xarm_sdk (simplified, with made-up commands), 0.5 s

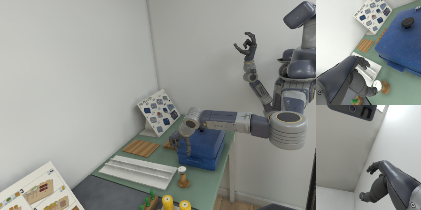R 336 -153 631, 66 13 74, -70 -26 67, 67, tips 15 6 124, 23 88 126, 6 88 125, -10 40 66, -22 39 60. L 522 412 185, 0 -1 -100, -89 46 0, 66, tips 15 -6 125, 24 -87 126, 6 -87 125, -10 -40 66, -21 -39 60. Base. Camera 186 1110 694, 50 -80 -33, -86 -49 -13
right.set_servo_cartesian([336.1, -152.7, 631.0, 42.1, -4.5, 106.6])
right.set_gripper_position(596)
right.move_thumb(14.7, 5.6, 124.1)
right.move_index(23.4, 87.7, 125.8)
right.move_middle(6.4, 88.1, 125.2)
right.move_ring(-10.0, 40.0, 66.0)
right.move_little(-21.6, 39.1, 59.7)
left.set_servo_cartesian([522.5, 411.9, 184.6, -179.8, -0.5, -117.4])
left.set_gripper_position(587)
left.move_thumb(15.2, -5.9, 124.5)
left.move_index(24.0, -87.4, 125.6)
left.move_middle(6.3, -87.1, 125.4)
left.move_ring(-10.3, -39.7, 66.2)
left.move_little(-21.5, -39.0, 59.8)
base.move(0.0, 0.0, 0.0)

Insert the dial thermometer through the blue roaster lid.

right.set_servo_cartesian([336.3, -152.7, 631.1, 42.1, -4.6, 106.6])
right.set_gripper_position(594)
right.move_thumb(14.7, 5.5, 124.0)
right.move_index(23.5, 87.0, 125.7)
right.move_ring(-10.0, 40.5, 66.0)
right.move_little(-21.2, 39.1, 60.0)
left.set_servo_cartesian([524.0, 437.4, 135.1, -180.0, 0.1, -118.1])
left.set_gripper_position(585)
left.move_thumb(15.6, -6.1, 124.6)
left.move_index(23.9, -86.9, 125.6)
left.move_middle(5.8, -87.2, 125.3)
left.move_ring(-9.9, -39.8, 65.7)
left.move_little(-21.2, -39.0, 59.8)
base.move(0.1, -0.1, 0.0)
